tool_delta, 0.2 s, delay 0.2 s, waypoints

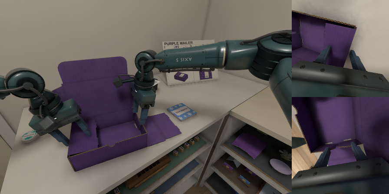R -27 313 382, -15 99 -4, -41 -3 91, 63. L -221 323 286, 25 96 10, -90 27 -35, 58. Base. Camera 394, 0 52 86, 100 0 0

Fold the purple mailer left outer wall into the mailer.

R496497518503499500502 L498503519467500500495 B500500500
